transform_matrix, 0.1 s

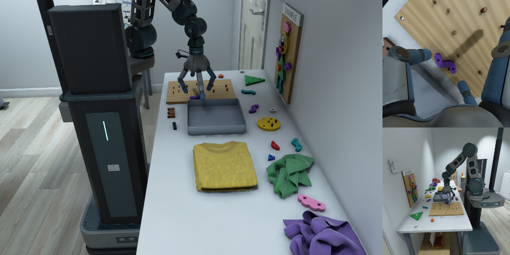R 40 -355 63, 0 0 -100, 14 -99 0, 82, tips 0 -51 157, 124 0 138, 0 50 158, -124 0 138. Base. Camera -1196 -319 644, 84 0 -54, -2 -100 -3
matrix: 0.990 0.140 0.000 0.040 0.140 -0.990 0.000 -0.355 0.000 0.000 -1.000 0.063; gripper: 0.082; thumb: 0.000 -0.051 0.157; index: 0.124 0.000 0.138; middle: 0.000 0.050 0.158; ring: -0.124 0.000 0.138
base: 0.000 0.000 0.000

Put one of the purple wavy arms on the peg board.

matrix: 0.990 0.144 -0.001 0.039 0.144 -0.990 0.000 -0.354 0.000 0.000 -1.000 0.049; thumb: 0.000 -0.051 0.158
